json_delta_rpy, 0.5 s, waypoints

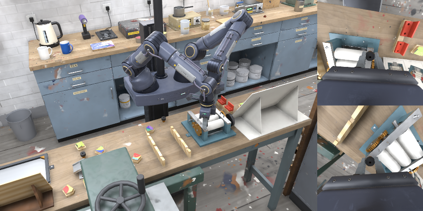R 540 2 116, 0 0 -100, -77 64 0, 26. L 383 140 115, 0 0 -100, -5 100 0, 24. Base. Camera 1437 -579 964, -77 29 -57, 38 92 -5

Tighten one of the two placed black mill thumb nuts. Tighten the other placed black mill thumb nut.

{"right": {"position": {"x": 0.0, "y": 1.2, "z": -0.9}, "rotation": {"roll": -0.1, "pitch": 0.1, "yaw": 11.0}, "grip": 0.37}, "left": {"position": {"x": 0.5, "y": 2.2, "z": -0.6}, "rotation": {"roll": 0.0, "pitch": 0.1, "yaw": 10.6}, "grip": 0.32}, "base": {"forward": 0.2, "left": 0.2, "turn_left": 0.0}}
